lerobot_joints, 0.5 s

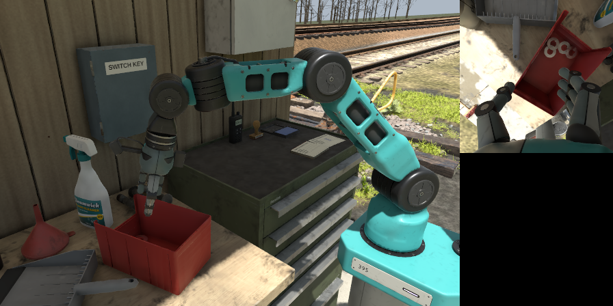R joints 32 38 64 4 64 90, 548 -338 214, 20 -15 -97, -58 -82 1, 67, tips 0 -41 122, 19 40 124, 0 40 123, -19 40 123. Camera 870 215 585, -66 -64 -40, -70 72 0
{"j1.pos": 31.5, "j2.pos": 37.9, "j3.pos": 63.8, "j4.pos": 3.8, "j5.pos": 63.9, "j6.pos": 90.0, "grip.pos": 63, "thumb_x.pos": 0.0, "thumb_y.pos": -41.3, "thumb_z.pos": 121.6, "index_x.pos": 19.3, "index_y.pos": 40.0, "index_z.pos": 123.7, "middle_x.pos": 0.0, "middle_y.pos": 40.3, "middle_z.pos": 123.0, "ring_x.pos": -19.3, "ring_y.pos": 40.3, "ring_z.pos": 123.2}

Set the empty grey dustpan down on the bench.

{"done": true}
